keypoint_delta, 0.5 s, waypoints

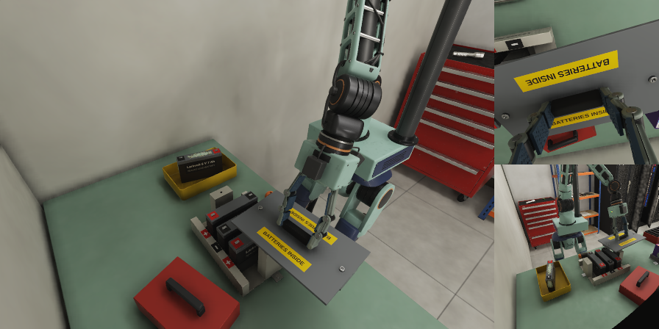R 109 455 378, -27 93 -25, 67 0 -74, 69. Base. Camera 636, 0 61 80, 100 0 0

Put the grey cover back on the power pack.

R418502575504500502484502509 B500500500
